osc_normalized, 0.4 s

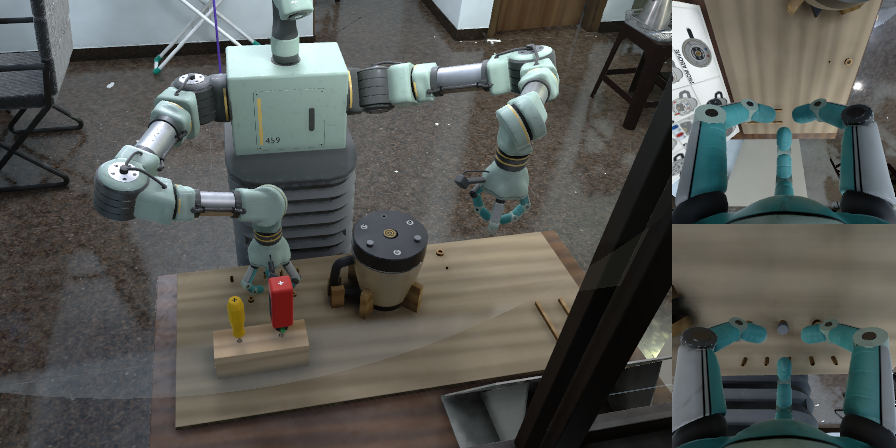R 366 -76 56, 0 0 -100, -49 -87 0, 42, tips 0 -29 133, 25 15 133, -25 15 132. L 464 380 275, 0 0 -100, -86 -52 0, 22, tips 0 19 132, 16 -10 132, -16 -9 132. Base. Camera 1312 -103 1046, -75 14 -65, 16 99 3

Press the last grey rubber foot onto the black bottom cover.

[-0.007, 0.008, -0.119, 0.000, 0.000, 0.000, 0.57, 0.000, 0.034, -0.004, -0.032, -0.019, -0.006, 0.025, -0.018, 0.001, 0.000, 0.000, 0.000, 0.000, 0.000, 0.000, 0.70, 0.000, 0.000, 0.000, 0.000, 0.000, 0.000, 0.000, 0.000, 0.000, 0.000, 0.000, 0.000]
